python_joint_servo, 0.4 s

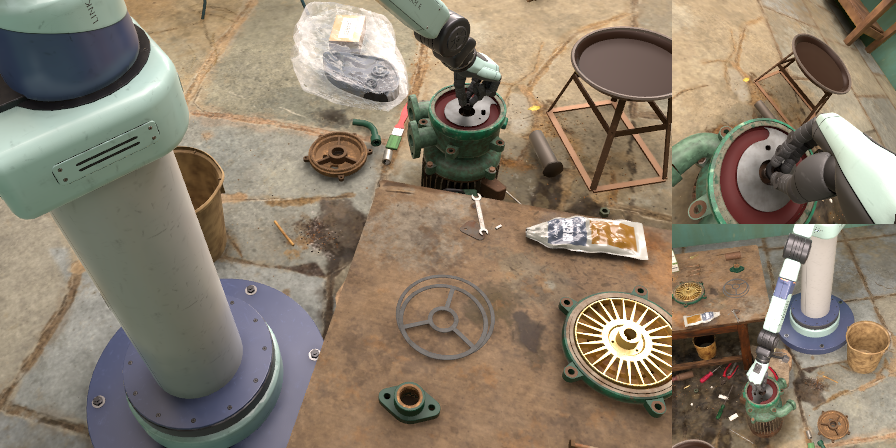R joints -10 114 -15 26 19 8 8, 714 77 329, -6 5 -100, 99 -9 -7, 3, tips 14 36 125, 23 55 125, 6 55 125, -10 40 66, -22 39 60. Camera -54 -648 1187, 32 55 -77, 82 -57 -6
arm.servo_j([-0.175, 1.985, -0.266, 0.459, 0.325, 0.138, 0.148])
arm.gripper.move(0.003)
arm.move_thumb(0.014, 0.036, 0.125)
arm.move_index(0.023, 0.055, 0.125)
arm.move_middle(0.006, 0.055, 0.125)
arm.move_ring(-0.010, 0.040, 0.066)
arm.move_little(-0.022, 0.039, 0.060)

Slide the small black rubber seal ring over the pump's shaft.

arm.servo_j([-0.087, 2.017, -0.027, 0.516, 0.260, -0.022, -0.021])
arm.gripper.move(0.011)
arm.move_thumb(0.015, 0.038, 0.125)
arm.move_index(0.025, 0.061, 0.128)
arm.move_middle(0.006, 0.066, 0.131)
arm.move_little(-0.021, 0.040, 0.060)
